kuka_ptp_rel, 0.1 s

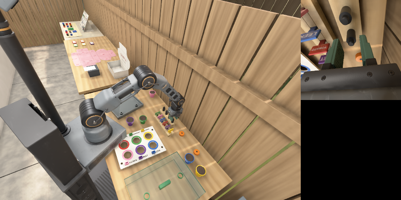R joints 28 56 83 0 42 -89, 525 -250 873, 0 0 -100, 88 -48 0, 34. Torso joints 577. Base. Camera -181 -493 1691, 62 41 -67, 59 -80 6

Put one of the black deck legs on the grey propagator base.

PTP_REL {A1 -0.01, A2 1.34, A3 -0.70, A4 0.00, A5 -0.63, A6 0.02}
